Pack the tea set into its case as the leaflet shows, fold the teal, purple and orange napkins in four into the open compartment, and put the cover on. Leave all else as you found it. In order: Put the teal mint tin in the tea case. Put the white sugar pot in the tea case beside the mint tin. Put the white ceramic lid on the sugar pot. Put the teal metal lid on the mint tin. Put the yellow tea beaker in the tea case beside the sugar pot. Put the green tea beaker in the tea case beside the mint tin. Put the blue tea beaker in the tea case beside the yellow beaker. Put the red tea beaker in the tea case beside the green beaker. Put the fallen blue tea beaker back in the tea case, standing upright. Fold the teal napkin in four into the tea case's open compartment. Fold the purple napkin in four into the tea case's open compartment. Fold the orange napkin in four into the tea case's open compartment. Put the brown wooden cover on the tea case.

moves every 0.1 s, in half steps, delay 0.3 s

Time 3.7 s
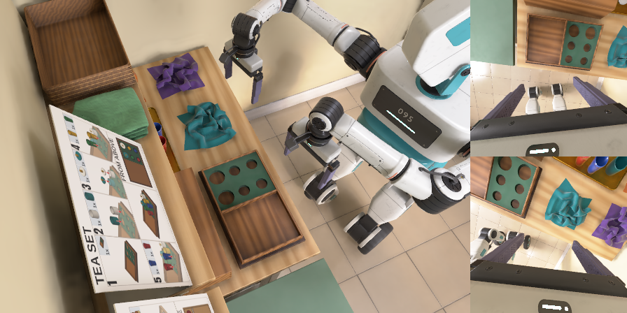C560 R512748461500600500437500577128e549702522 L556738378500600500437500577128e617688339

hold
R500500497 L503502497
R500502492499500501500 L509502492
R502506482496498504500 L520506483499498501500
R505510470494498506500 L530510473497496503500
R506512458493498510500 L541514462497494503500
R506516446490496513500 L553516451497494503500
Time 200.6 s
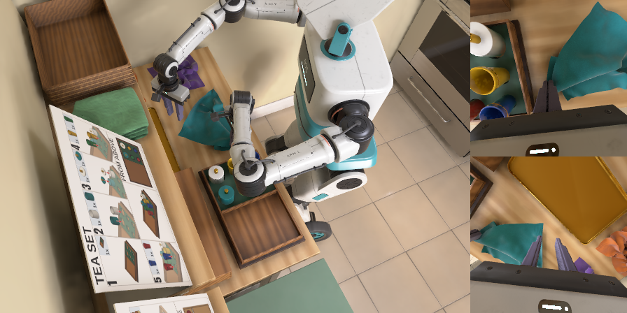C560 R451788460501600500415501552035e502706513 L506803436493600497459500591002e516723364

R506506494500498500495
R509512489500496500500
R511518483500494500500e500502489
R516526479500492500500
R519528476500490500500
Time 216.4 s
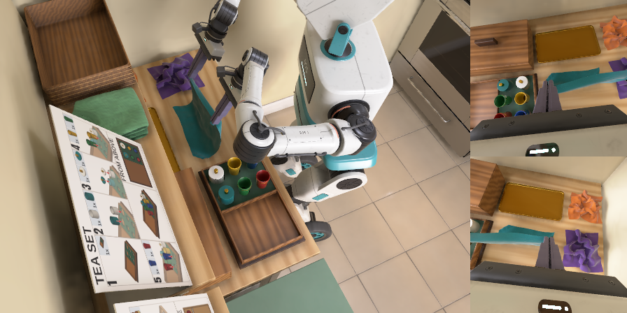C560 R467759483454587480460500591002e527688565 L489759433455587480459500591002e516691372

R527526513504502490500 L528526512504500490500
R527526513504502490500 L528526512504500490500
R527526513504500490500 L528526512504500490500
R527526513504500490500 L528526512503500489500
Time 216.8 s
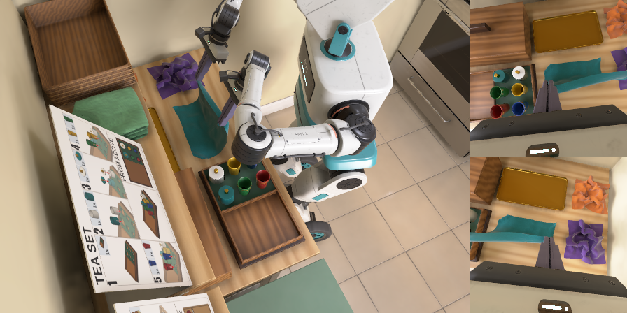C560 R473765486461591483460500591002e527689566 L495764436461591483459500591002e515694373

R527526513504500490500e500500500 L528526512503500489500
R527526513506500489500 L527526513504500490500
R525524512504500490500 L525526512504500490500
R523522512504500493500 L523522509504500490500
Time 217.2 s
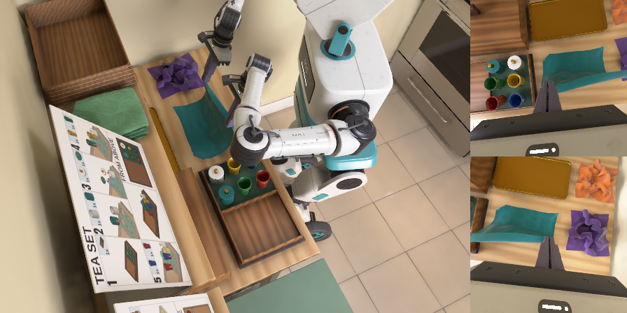C560 R479770488467593486460500592002e528691566 L501769438468593485459500591002e513698374

R518518510503500494500 L518516507504500493500
R513512504503500494500 L513512504501500496500
R508506503 L508508503500500497500
hold
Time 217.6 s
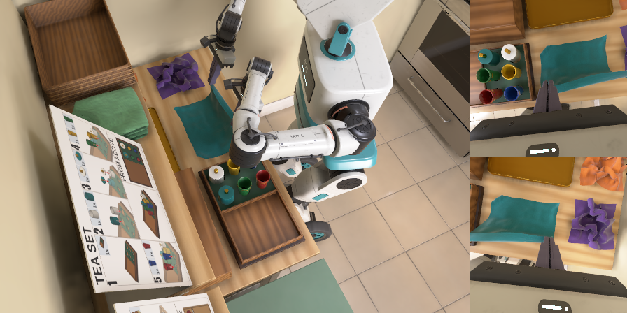C560 R485775491474596489460500591002e527692567 L507775441475596489459500591002e513701375

hold
hold
R497500500 L499500499
R496502499 L494500497501500499500
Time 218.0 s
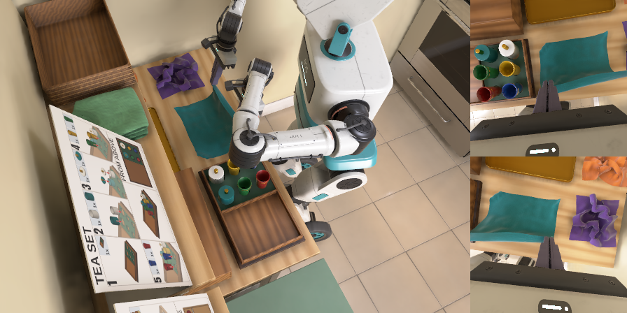C560 R486777492476597490459500591002e527692567 L508777442477597489459500591002e512703375

R492502494501500499500 L489500494
R486500491 L486502491500500497500
R482500490501500496500 L482502490501500496500
R479500490501500496500 L479500487501500496500
R476500487501500496500 L475500486501500496500
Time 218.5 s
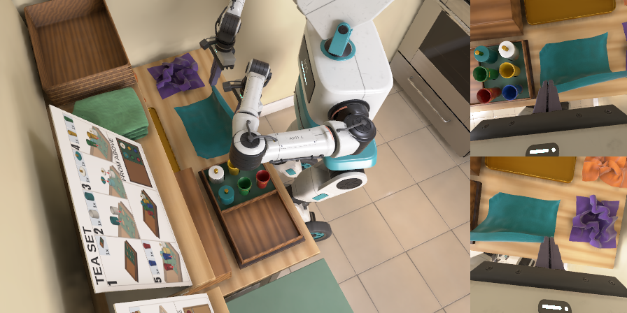C560 R485777491477597490459500591002e526692566 L507777441477597490459500591002e513703374

R476500487503502497500 L475500486501500496500
R476500487503502497500 L475500486501500496500
R475500488501500496500 L475500486501500496500
R475502488501500496500 L475502486501500496500
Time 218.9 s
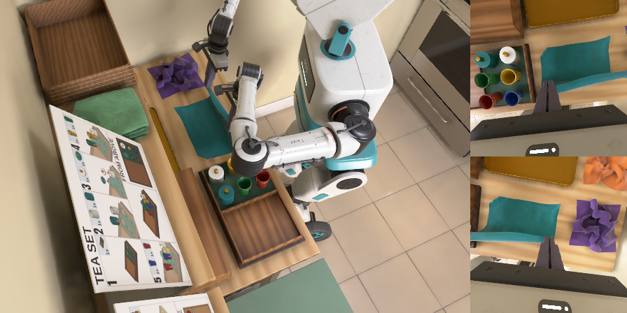C560 R480777488480598491459500591002e523692562 L502777438481598491459500591002e514704370

R475504488501500496500e483496474 L476502487
R476506487501500496500 L476506487503500497500
R479510487503500497500 L476510487501500496500
R480514488504500496500 L476512487501500496500
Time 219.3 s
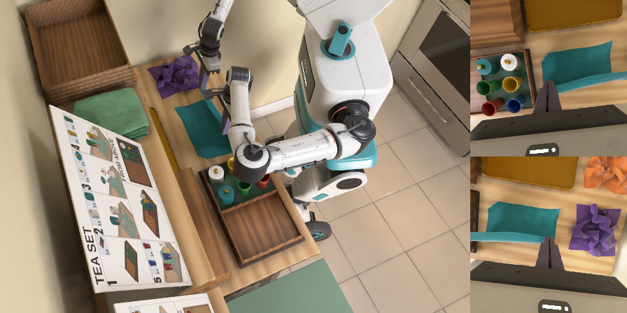C560 R475777485483598493460500592002e519692556 L496777435484598493459500591002e515705366

R479514490503500494500 L479514487501500496500
R479514490501500496500 L479516487503500494500
R479514490501500496500 L477516488503500494500
R479516490501500496500 L479516490501500496500
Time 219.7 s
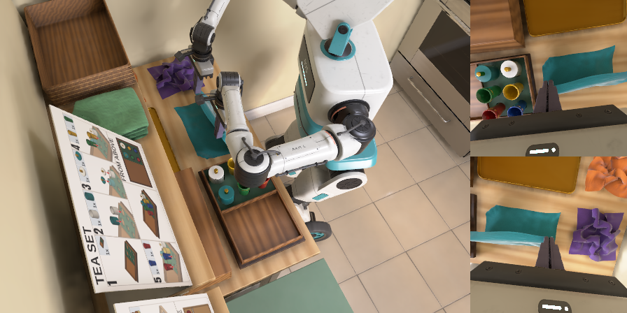C560 R470779483487599495460500591002e515692550 L491779432487599494459500591002e516707364

R479518490501500496500 L480516488501500496500
R480518491503502497500 L480518488501500496500
R482518490503500497500 L480520488
R483520491 L482522490503500497500
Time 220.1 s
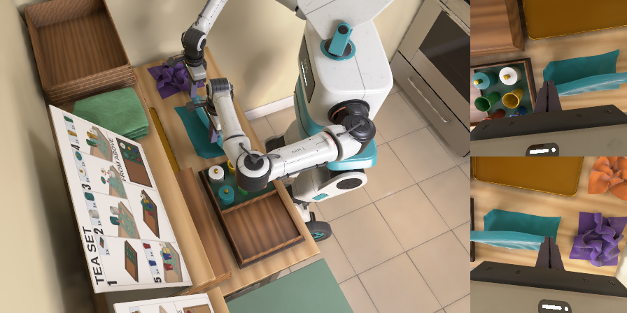C560 R466783480491599496459500591002e511695545 L486783430491600496459500591002e516709362

R485522493500500497500 L483522491503500497500
R485524493501502496500 L485522493500500497500
R485524493 L486524491500500497500
R486524494501500499500 L485524493501500496500
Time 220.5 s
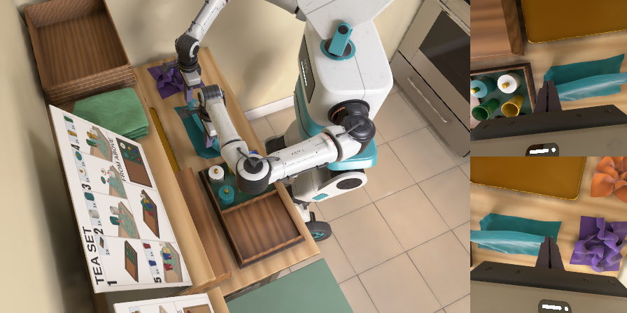C560 R462787479493600497459500591002e508698540 L482787428494600498459500591002e516712361

R487524493501500499500 L485524493
R487526493503500497500e492514474 L487526493501500499500
R489528494e492512474 L487526493501500499500
R490526496501500499500 L489526494501500496500
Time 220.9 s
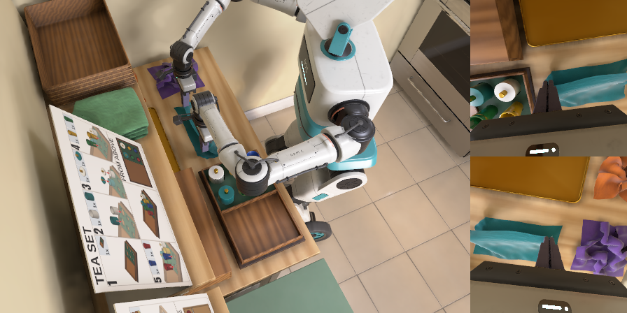C560 R459793477496600498460500592002e506703535 L479792426497600498459500591002e516715361

R490526498501500499500 L492526497
R493524499500500497500 L494524497501500499500
R494518497501500499500 L494518497501500499500
R496512499501500499500 L496512496
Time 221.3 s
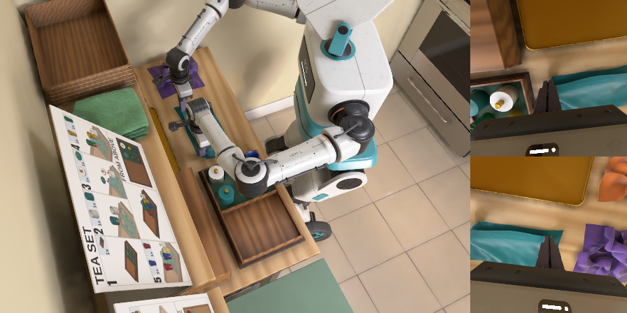C560 R456798476498600499460500592002e504706530 L476798425499600499459500591002e516718362

R497508500 L499508499
hold
R500500500
hold
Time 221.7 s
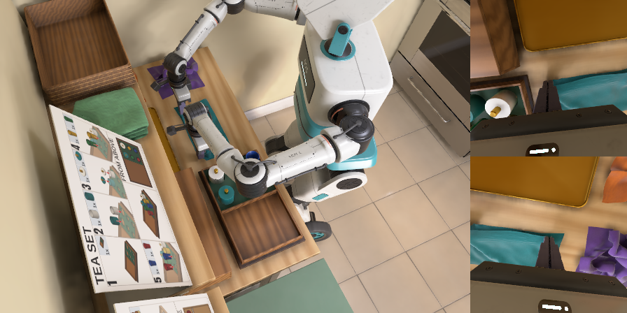C560 R455802475500600500460500592002e503709527 L475802424500600500459500591002e516721363

hold
R500502500 L499502499
R501504499 L500504497
R500508497 L503506494
R499510499 L503506492
R499510499 L503506489
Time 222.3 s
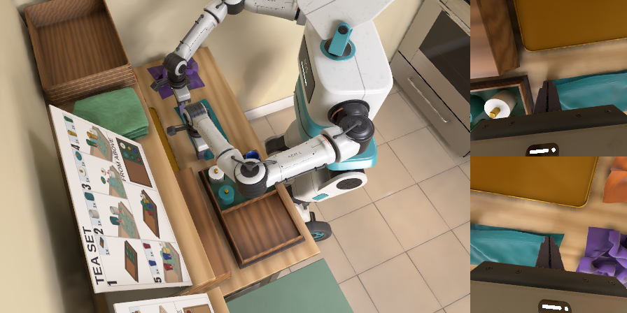C560 R455802475500600500460500591002e503710527 L475802424500600500459500591002e516721363

R499510499 L503506489
L503506492
R499504501 L503504494
hold
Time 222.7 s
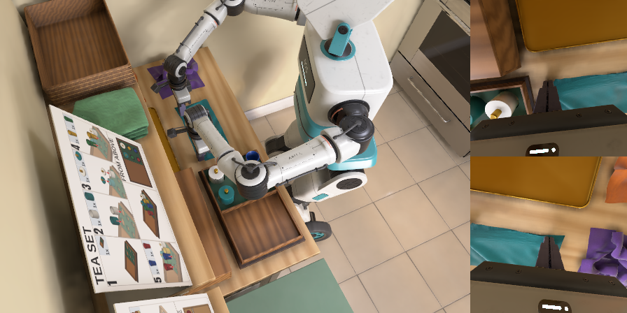C560 R455804475500600500460500591002e503711527 L475803423500600500459500591002e517722361

hold
L500502497
hold
hold
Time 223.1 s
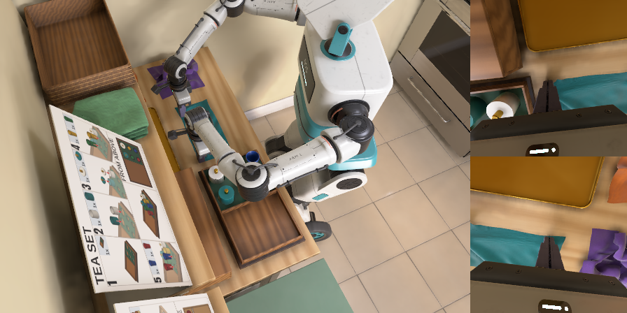C560 R455805474500600500459500591002e503712526 L476804422500600500459499591002e517722360

R499502501 L501500499
R499504501
R497506503
R499508501
R500508503
hold
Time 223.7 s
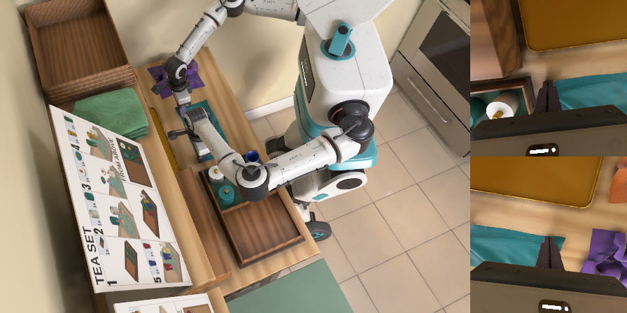C560 R455806474500600500460500591002e503712526 L476804422500600500459499591002e517722360

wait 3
R499506504501500499506
hold
R497506506501500501508
R497506508
R497506508500500500505
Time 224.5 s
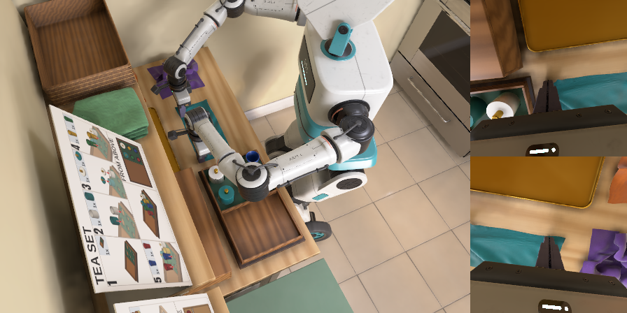C560 R455806474500600500459500591002e503712526 L476804422500600500459499591002e517722360

hold
R499506507501500499503
R499508507
R499508507501502501504
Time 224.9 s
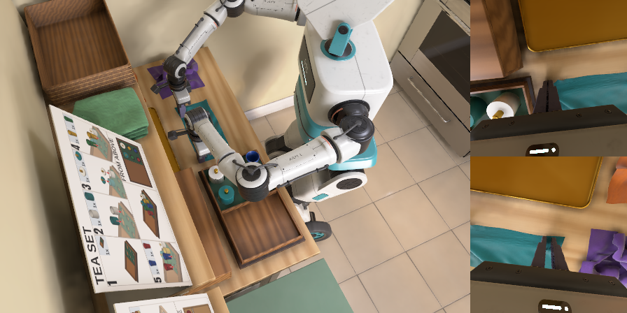C560 R455806475500600499459500591012e503712527 L476804422500600500459500591002e517722360

hold
R499508507501500499503
R497508508
R499508507500500500504
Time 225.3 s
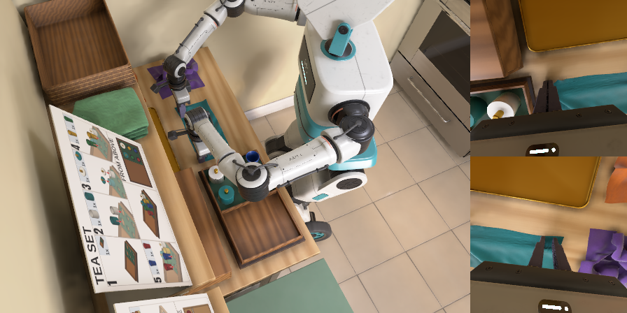C560 R454806476499600500460500592019e503712527 L476804421500600500459500591002e517722360

R499508507
R499508507503500500504
R499506507
R499508507
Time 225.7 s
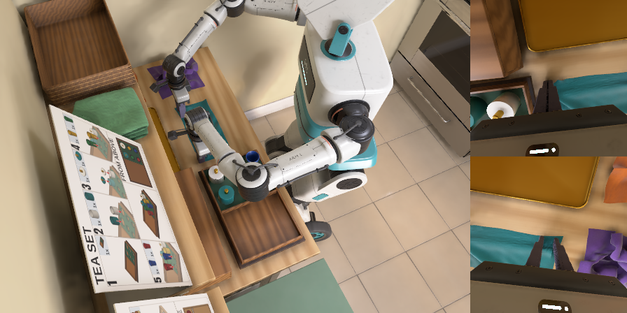C560 R454806476500600499460500591025e503712527 L476804422500600500459500591002e517722360

R500508506500500500500
hold
hold
hold
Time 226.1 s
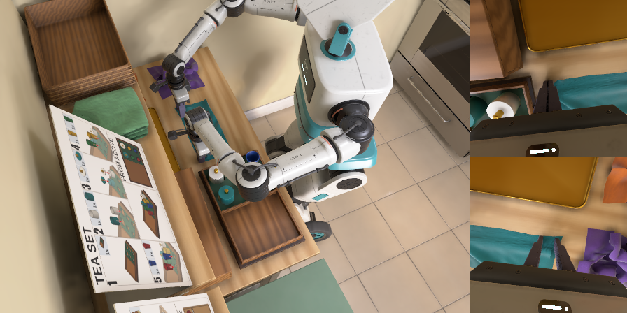C560 R454806477500600500460500591029e503712527 L476804422500600500459500591002e517722360

hold
L500502500500500500514
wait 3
L500500500
hold
hold
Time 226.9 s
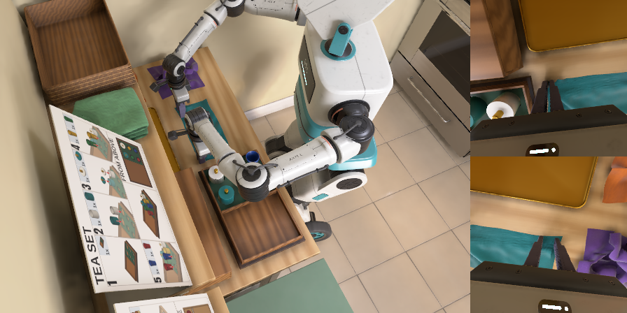C560 R454806477499600500460500591029e503712528 L476804421500600500459500591016e517722360

hold
R501502504 L499496501
R501496504 L499492501499502499506
R504486504 L497486503
R510476502499500504504 L497480506500500500511
R517470503496500510500 L496474510
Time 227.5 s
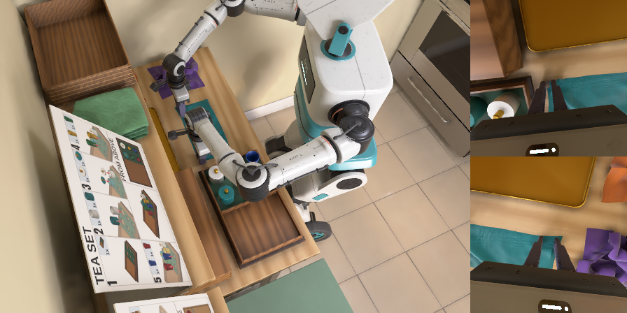C560 R454805478500600500460500591029e503712528 L476804422500600500459500591016e517722360

R524468507494500514505 L494474517500500500505
R531470512493500518500 L491476523
R539474512490500521503 L490478527500502500503
R545478506488500523500e531464560 L488482531
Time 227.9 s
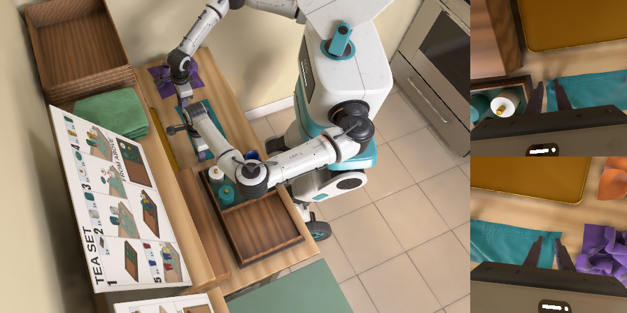C560 R456800478495600498460499591034e505708533 L475799423500600500459500591032e517720361

R547482499490500521500e528472548 L488486534500500500504
R548488492491500520500e522486537 L488490534
R548494486491500517503e517494528 L487494538
R547496479491500517500 L487498541
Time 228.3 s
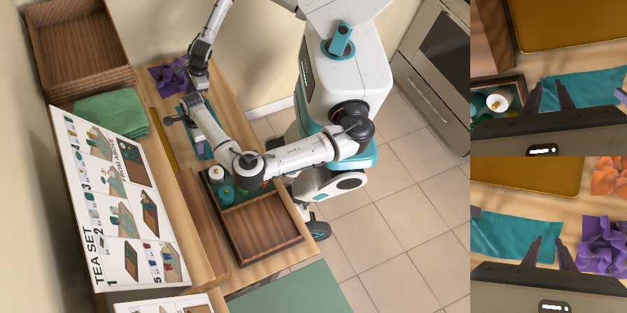C560 R465795480478597491460499592037e511701547 L473795429500600500460500592039e514718366

R547500474493500515500 L487500541
R546504469494500514500 L487504541
R541506465494500511500 L485504539
R534508461496500507500 L485508539
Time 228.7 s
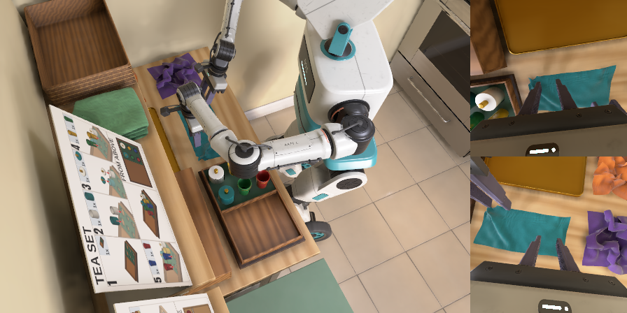C560 R475793477464592485460499592040e514699553 L470794438501600500460501592039e512717375

R530510459497500503500 L487510538
R524510462499500501500e481508463 L490510532
R519510468 L491508525
R512506477 L493506518
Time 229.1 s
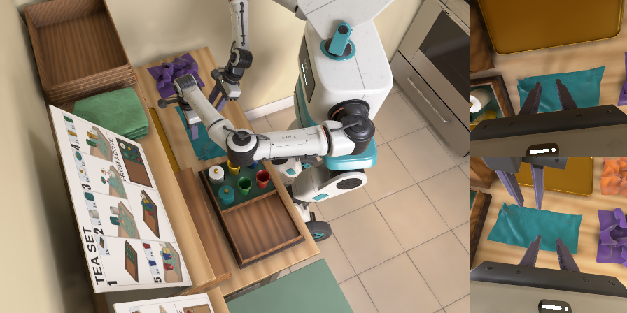C560 R484794469458589482460500592040e512702550 L467795447501600500460501592039e510718385

R506504486 L496504513
R503504494
hold
hold
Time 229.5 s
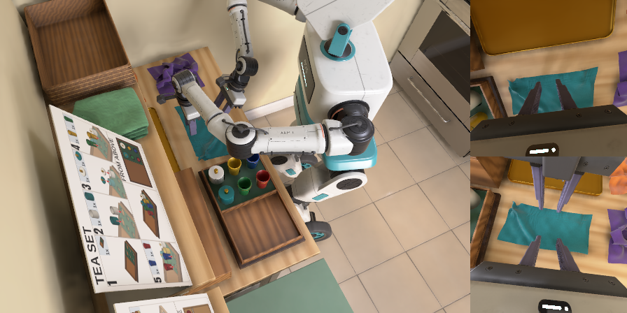C560 R487796463457588482460500592040e508704543 L465796452501600500460500592039e510720391

hold
R500502500 L500502500
R500506500 L500506500
R500512497 L500514500
R500516497 L499518501
R500518497 L499522501
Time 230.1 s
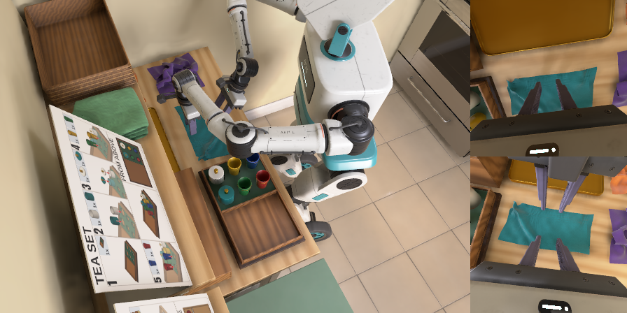C560 R487797462457589482460500592040e508705542 L465797452500600500460500592039e510720392

R497518497 L499522501
R497518497 L499522501
R500516497 L499520501
R500514497500498500500 L499516501
